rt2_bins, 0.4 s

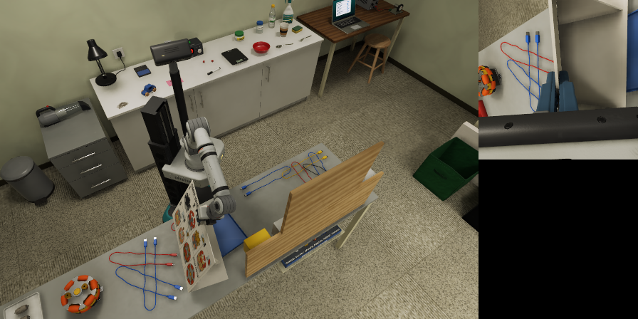R 309 -464 291, -55 -4 -83, 70 53 -49, 3. Base. Camera 675 -973 1481, -21 59 -78, 95 33 -1

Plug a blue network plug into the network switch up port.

0 140 119 126 128 128 143 255 128 128 128
